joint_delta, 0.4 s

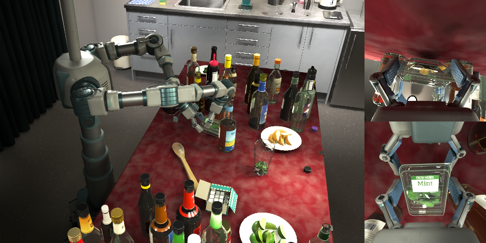R joints 95 7 -115 37 -53 92 -130, 599 -104 963, -31 13 -94, 42 91 -1, 87. L joints 101 6 -124 93 42 -40 100, 576 -98 930, 60 -37 -71, 40 91 -13, 96. Torso joints 385. Camera 215 -1507 1963, 14 81 -57, 98 -17 0

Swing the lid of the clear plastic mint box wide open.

R497496498493500505500490 L500499501501502499500460
